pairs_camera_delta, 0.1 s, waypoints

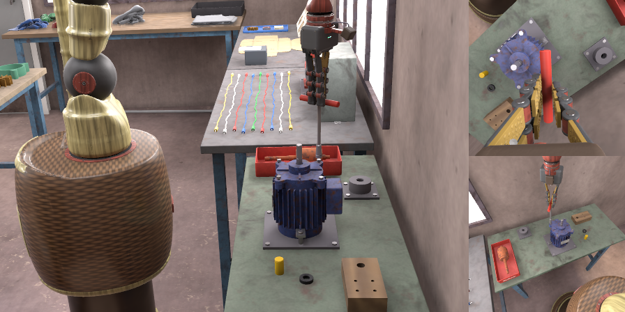R 210 -147 1469, 5 92 39, 65 -32 69, 13. Base. Camera 796, -5 -92 -39

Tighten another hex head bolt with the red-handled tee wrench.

position x=+0 y=+2 z=+1 rotation rx=+0.1 ry=+0.3 rz=+0.1 grip=-13 | base forward=+1 left=+0 turn_left=+0.0
